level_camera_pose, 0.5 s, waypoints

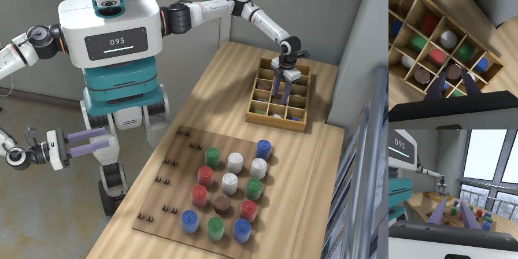R -291 894 800, 94 0 34, 34 0 -94, 44. L 365 1085 1204, 0 100 0, 50 0 -87, 49. Base. Camera 1935, 0 73 68, 100 0 0
R427724450594500534534500406044 L591771551500600500550500413049 B500500500

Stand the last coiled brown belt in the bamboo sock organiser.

L591769551500600500550500413049
